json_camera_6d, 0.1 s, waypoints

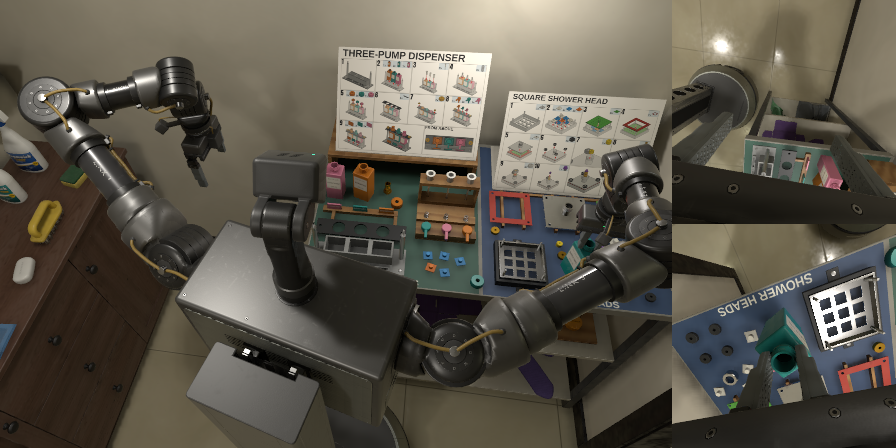R 619 50 1194, 5 58 81, -96 -19 20, 26. L -312 -150 1232, 5 59 81, 24 -79 56, 110. Base. Camera 2057, -6 -59 -81
{"right": {"position": [0.619, 0.050, 1.194], "rotation": [-0.273, 0.791, -0.547, -0.961, -0.195, 0.198], "gripper": 0.026}, "left": {"position": [-0.312, -0.150, 1.232], "rotation": [-0.970, -0.162, 0.182, 0.238, -0.794, 0.559], "gripper": 0.110}, "base": [0.000, 0.000, 0.000]}

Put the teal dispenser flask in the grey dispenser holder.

{"right": {"position": [0.568, -0.003, 1.135], "rotation": [-0.129, 0.808, -0.575, -0.990, -0.075, 0.116], "gripper": 0.022}, "left": {"position": [-0.312, -0.149, 1.231], "rotation": [-0.968, -0.164, 0.188, 0.243, -0.794, 0.558], "gripper": 0.110}, "base": [0.000, 0.000, 0.001]}
